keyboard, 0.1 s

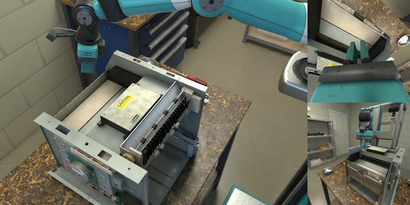R -201 569 676, -17 99 0, -13 -2 99, 12. Camera 941, 0 73 68, 100 0 0

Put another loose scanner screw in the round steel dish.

> d7 r1 s28 q2 l2
